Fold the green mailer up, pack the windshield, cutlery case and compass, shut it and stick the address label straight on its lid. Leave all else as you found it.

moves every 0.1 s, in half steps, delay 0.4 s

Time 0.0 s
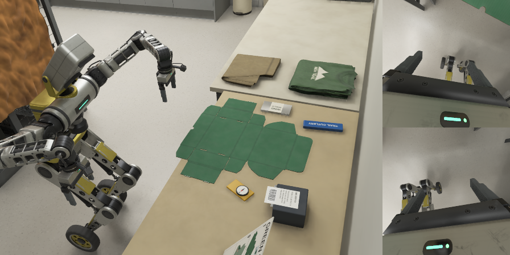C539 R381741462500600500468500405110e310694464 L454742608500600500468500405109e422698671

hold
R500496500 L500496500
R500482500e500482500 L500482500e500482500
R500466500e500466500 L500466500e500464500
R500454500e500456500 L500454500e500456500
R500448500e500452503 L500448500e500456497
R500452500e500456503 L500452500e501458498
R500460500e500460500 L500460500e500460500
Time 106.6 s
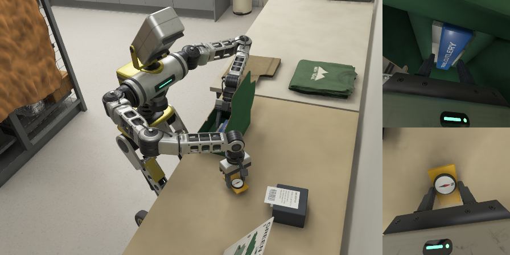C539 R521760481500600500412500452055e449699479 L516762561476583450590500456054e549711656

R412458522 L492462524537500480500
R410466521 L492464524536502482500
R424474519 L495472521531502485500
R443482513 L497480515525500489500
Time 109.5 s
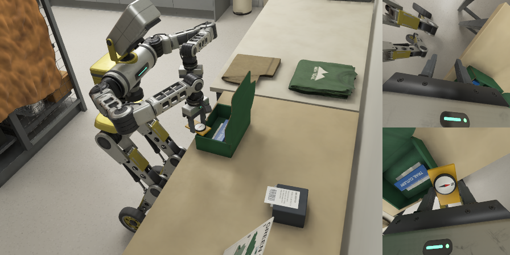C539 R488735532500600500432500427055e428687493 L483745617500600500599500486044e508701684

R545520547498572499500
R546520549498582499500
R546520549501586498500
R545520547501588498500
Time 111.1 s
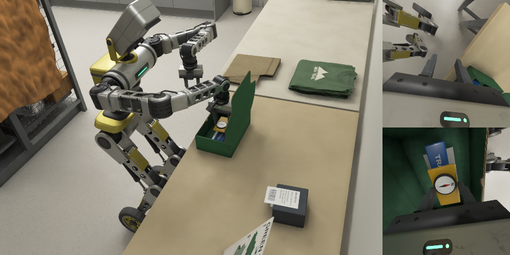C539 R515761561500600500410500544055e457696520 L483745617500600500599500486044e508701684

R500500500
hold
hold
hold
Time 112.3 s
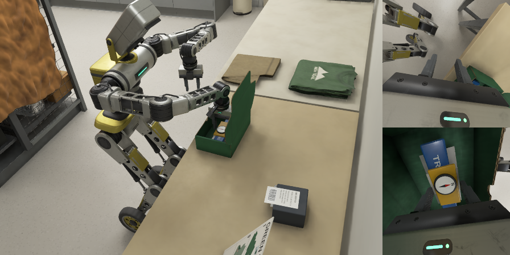C539 R515765561500600500410500544065e457698520 L483745617500600500599500486044e508701684

R492416484504500498500 L516418519496504502500
R482408470510500497500 L527406517492508504500
R472410450512500497500 L549412504492512504500
R466420435512500497485 L569428486491512506506e492470507
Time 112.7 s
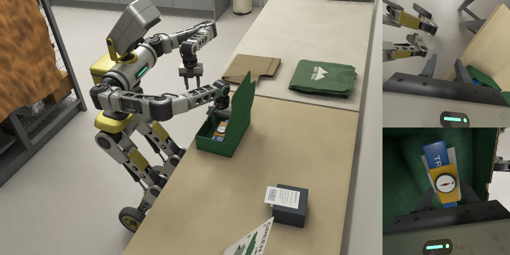C539 R515759560500600500410500544065e456695519 L484739618500600500599500486044e507698685

R463430426514500495500 L586454466489512505500e500474490
R459438421514500495500 L595474455488512503500
R458442418512500497500 L597488449489514505500
R464442417512500497500 L599494449489514505500
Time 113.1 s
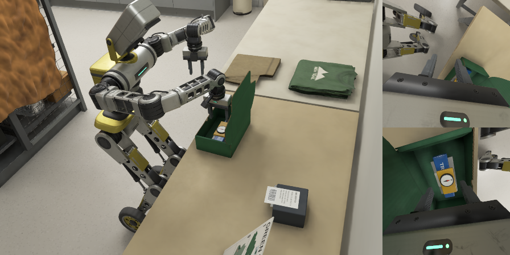C539 R510742552503600507410499544065e450689511 L491723620497600494598502480045e505694689

R485442415512500497500e453488473 L600498447489512502500
R512442415512500497500 L599498446489512502500
R546454427512500497500 L596498446489512505500
R570466442510500497500 L595498448489512505500
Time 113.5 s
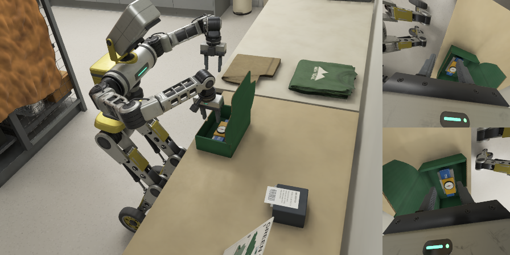C539 R502728535506598517410498544050e435686498 L512717610492599486595504470050e506691684

R570480462506500499500 L590498452492510501500
R556488477 L586498454492508501500
R538494485 L575498458494506501500
R519498494 L564500463
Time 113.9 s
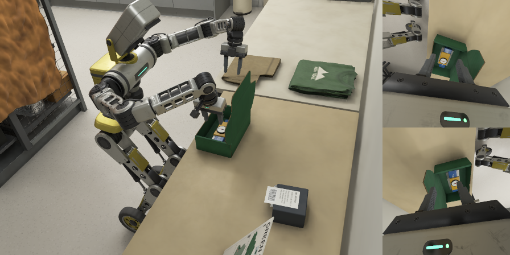C539 R509716516510596527410497544050e434683498 L535715598486597478592505460050e511692667

L543498475
L519500487
hold
hold
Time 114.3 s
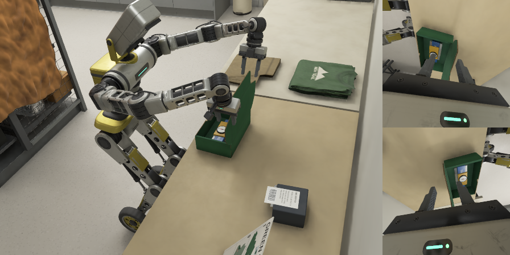C539 R517714513509596528410496544050e443682506 L550714590483595475590505456050e511689653

hold
hold
hold
L501502498
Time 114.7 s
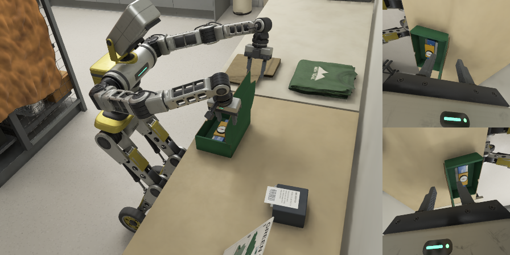C539 R518714513510596528410496544050e444682507 L554714588484595475590504456050e509686643

hold
hold
hold
R500534507500502497490 L491534491500500497490
R498566516498502496482 L483564480498500496482
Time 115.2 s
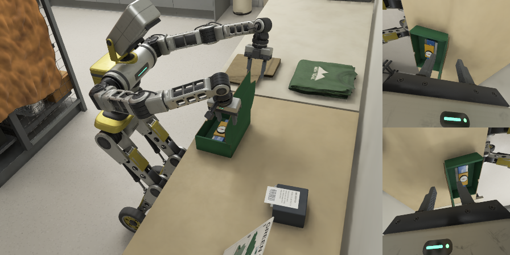C539 R518714513510596528410496544050e443682507 L554714588484596475590504456050e509686642

R501572518 L484570481498500496500
R504554515500500497488 L489554485498500499487
R503530510 L495532494
R500510503500500500480 L500510497500500500481
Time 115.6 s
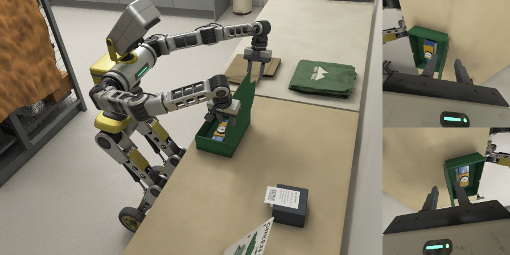C539 R517721515511596527411498545032e441686503 L552721586485596475590502456032e511691647

R500500500 L500500500
R500498500500502500500 L499498502500498500500
R497498500500510500500 L497498500500490500500
R496498502502518501500 L496498502502482501500
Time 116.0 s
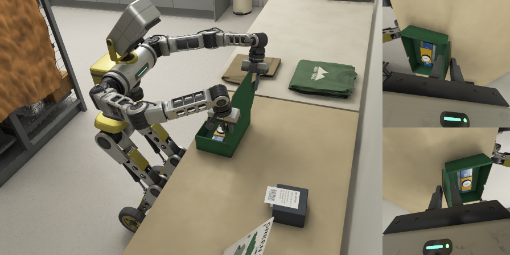C539 R518729517512596526411499545002e440689501 L551729583486596474590501456002e512695649

R495500504502528501500 L493498502502472501500
R492500507500534500500 L490500503502466501500
R490498507500536500500 L488500503500464500500
R492498507500538500500 L488500503500462500500
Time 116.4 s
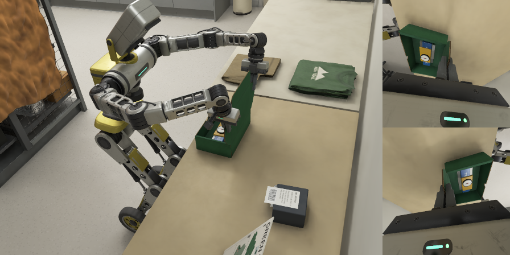C539 R517729517514596526414499551002e439689500 L551729584488596474593501462001e512696651

R494498508500538500500e484486491 L489498502502462501500
R493500510500538500500 L490498500502462501500
R493500510500538500500 L488500499502462501500
R493500510500538500500 L488500499500462500500
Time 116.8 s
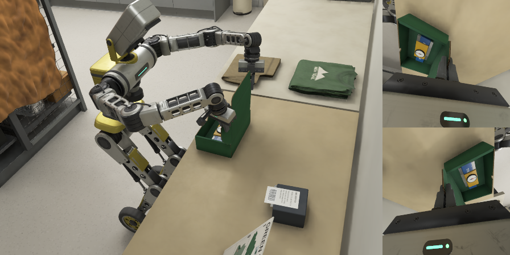C539 R516729518519596522427499569002e435689497 L549729584494596472599501484001e512697656

R495500511498536499500 L487500498500462500500e497488518
R492500511500536497500 L486500499500462497500e498490516
R493500512498538496500 L484500498500462497500
R493500512498538496500 L485500497498464496500
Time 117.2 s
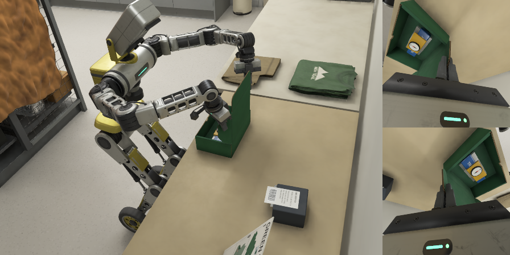C539 R514729520525596514453499588002e431686495 L546729584504596471599501516001e512697661

R495500514499538494500 L485500497498464496500
R492502514499538494500 L485502497496462495500
R494502515498536493500 L485502497496462495500
R494502515499536492500 L485502497495464494500
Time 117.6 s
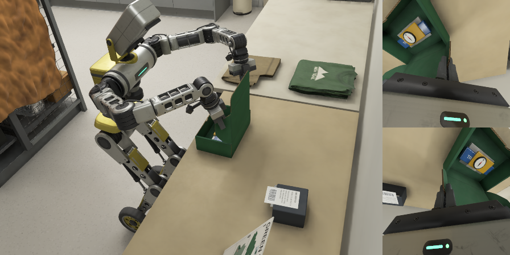C539 R513729523530595506479501598002e429684494 L543729584514595473591499542001e512695664

R494504515498536489500 L482504497493464492500
R494504515498536489500e499486504 L482504497491464491500
R494504515499534487500e502484507 L484504495491466491500
R492506514498534486500 L484506495490466490500
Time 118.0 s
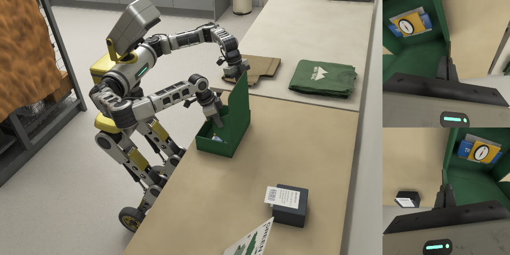C539 R511729526535593495506503600002e428681495 L540729583526593475575497566001e512695666

R491510516497532483500 L482510497487468488500
R488512516495528479500 L480512500486472485500
R485514517493522475500 L479516505484478478500
R481518516491518471500 L478518506483484475500
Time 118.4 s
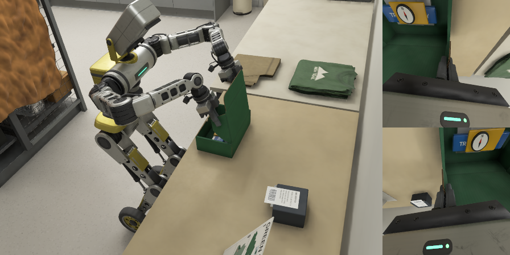C539 R510730529542589484532502595002e428679496 L536730582539589477555498583001e512695666

R481520513490512470500 L478522506482488474500
R482520511488508472500 L480522507483492473500
R483522510487504471500e510512503 L482524507484496474500
R484522508486502472500e515512506 L484524508486498472500
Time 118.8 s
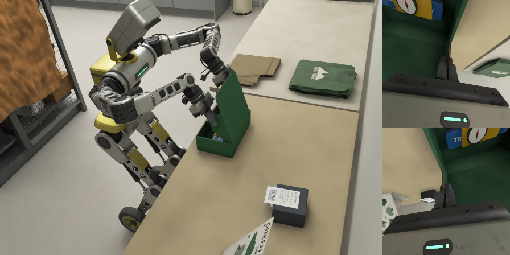C539 R507733532553581473547499588002e428678496 L532733583554581475541501591001e512696667

R488520506488500476500 L487522508489502475500
R489518505487498481500 L490520507493504480500
R492516504487498483500 L491518506494504481500e498518503
R493514502491498486500 L492516504495504484512e499512504
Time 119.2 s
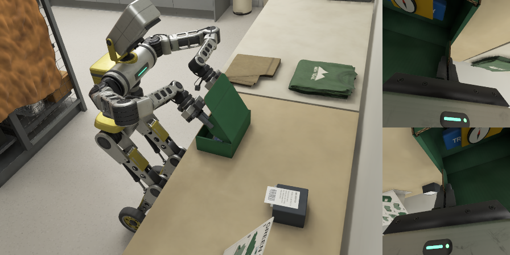C539 R503738535570562463550495586002e430682496 L528738585572562467538505592001e511703671

R496508502493498492500 L496510502500504490500
L498502503504506495500
L483488513508506503500
L466478520511504513500
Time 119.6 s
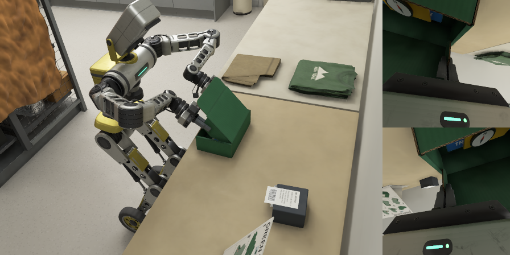C539 R501742536578548460548495588002e433686496 L526742586579548462541504591013e511707672

L455472524514502522500
L460470525516502529500
L492462529525512538500
L528452533533526546500
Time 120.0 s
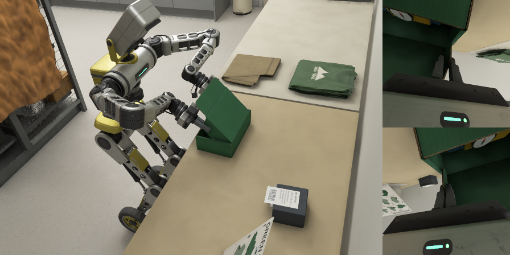C539 R500742536578547460547496588002e433687496 L523741588578550461544501590013e511706674

L546438531536538546500
L549428528540548537500
L541418518541560518500
L532412501538572495500
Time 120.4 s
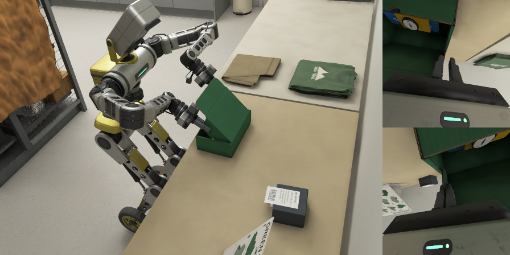C539 R500742536578547460547497588002e433687496 L520732595556576468553497585013e508696682

L517420473537578480500
L501440441538578475500
R501500498 L487464419538578475540
L478482407535578476540
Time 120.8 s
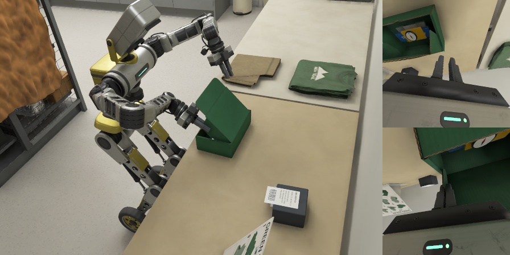C539 R500742536578547460547497588002e433687496 L528717598532591474580488559013e507689682

L471494407531572478540
L466502408526558482540
L464506420517538487540
L467508436506516495540
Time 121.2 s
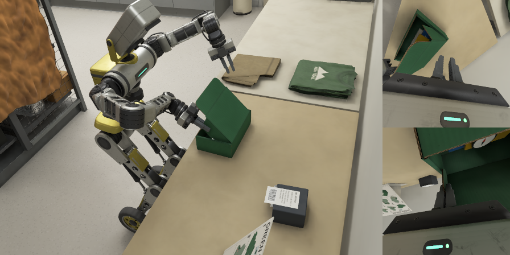C539 R500742536578547460547497588002e433687497 L528705585534592480594465499013e508680667

L479506460500504497540
L490504483498500499540
L498502496500500500517
L500500500
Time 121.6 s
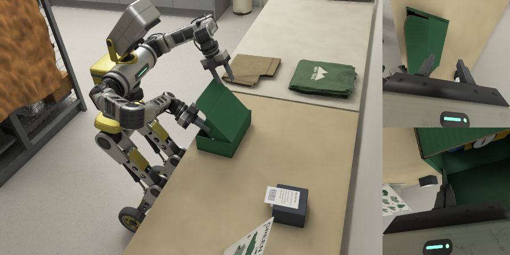C539 R500742536578547460547497588002e433687497 L520706565538591482581458459062e506676644

hold
hold
hold
hold
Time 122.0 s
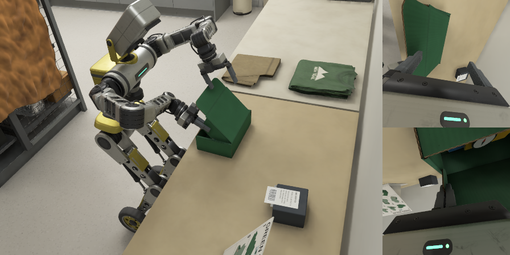C539 R500742536578547460547497588002e433687497 L519706563538591482581458459109e505676642

hold
R501502498 L502500501
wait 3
R502498497500498503512 L504500498
R500492497500496510500 L507500498
R485480504503494517500 L506500499
R469468515508496523500 L503500500
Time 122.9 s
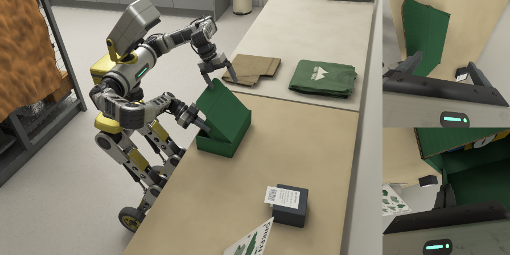C539 R501742536578547460547497588002e433687496 L519706563538591481581458459109e506676642

R457464521513498527500e471456496
R456468513516498529500e459452495
R467476456526496539500e406476466
R486482403539494548500
